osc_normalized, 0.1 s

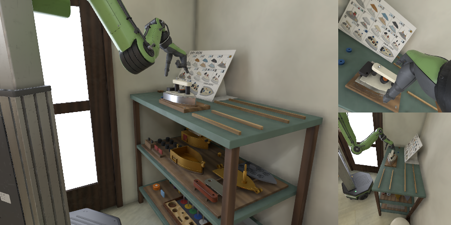R 461 -338 963, 6 -4 -100, 77 -63 7, 71, tips 15 -12 123, 15 104 124, 6 44 75, -10 41 66. Base. Camera -531 -692 1050, 90 36 -26, 37 -93 -1

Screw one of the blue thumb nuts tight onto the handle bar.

[0.000, 0.000, 0.000, 0.000, 0.000, 0.000, -0.46, 0.000, 0.000, 0.000, 0.000, 0.000, 0.000, 0.000, 0.000, 0.000, 0.000, 0.000, 0.000, 0.000, 0.000, 0.016]
